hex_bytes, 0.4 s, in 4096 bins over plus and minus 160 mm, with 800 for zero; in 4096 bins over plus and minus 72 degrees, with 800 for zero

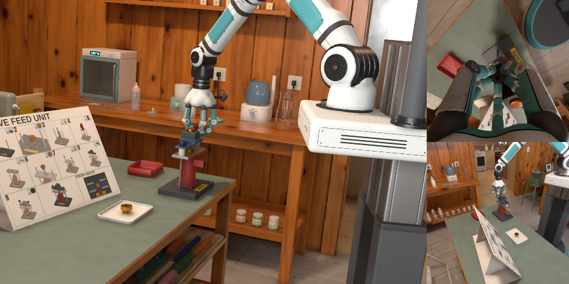R -23 372 1815, 0 100 0, -33 0 -94, 23, tips 0 -20 146, 19 -6 146, 11 16 145, -11 16 146, -19 -7 146. Camera 565, 2 22 98, 100 -8 0

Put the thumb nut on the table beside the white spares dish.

8008007E6800800800F33800800800800800800800800800800800800800800800
